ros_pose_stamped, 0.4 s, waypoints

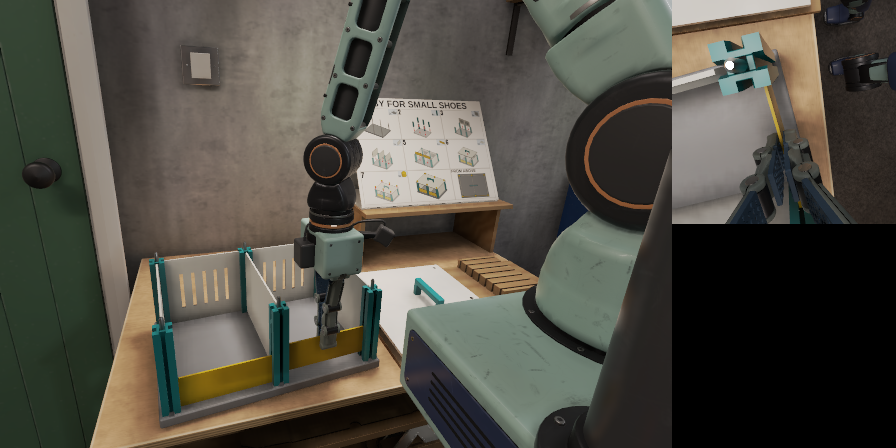R 343 154 81, 0 0 -100, -99 -10 0, 3. Base. Camera -166 328 453, 89 -32 -33, -32 -95 4
pose: {position: {x: 0.3426, y: 0.1539, z: 0.0810}, orientation: {x: -0.743, y: 0.670, z: 0.001, w: 0.002}}
gripper: {position: 0.0027}
base: {forward: 0.0000, left: 0.0000, turn_left: 0.000}

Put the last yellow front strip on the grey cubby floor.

pose: {position: {x: 0.3425, y: 0.1532, z: 0.0655}, orientation: {x: -0.742, y: 0.670, z: -0.001, w: 0.004}}
gripper: {position: 0.0000}
base: {forward: -0.0001, left: 0.0000, turn_left: 0.000}
